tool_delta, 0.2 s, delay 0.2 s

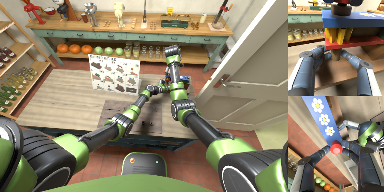R 201 636 627, 0 100 -1, -52 -1 -85, 27, tips 0 -23 145, 12 21 147, -12 22 146. L 199 743 620, 45 34 83, 88 0 -48, 19, tips 0 19 145, 12 -18 146, -12 -17 145. Base. Camera 820, 0 84 54, 100 0 0

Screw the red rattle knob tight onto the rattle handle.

R500498499502499463501t500499500i500501500m500500500 L500500500500500500485t500482493i500517493m500515494 B500500500
